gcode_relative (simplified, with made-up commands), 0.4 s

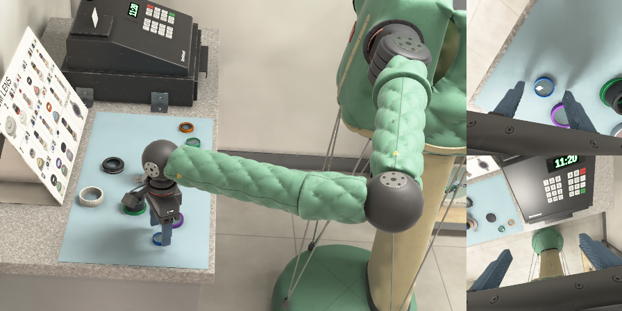R 638 -88 471, 0 0 -100, 0 -100 0, 110. L 628 601 32, 0 0 -100, 46 -89 0, 63. Camera 501 1866 1214, -2 -80 -60, -100 -4 8

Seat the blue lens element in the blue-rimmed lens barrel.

T1 G91 G1 X-0.3 Y-0.1 Z0.2
T2 G91 G1 X0.0 Y0.9 Z-6.4
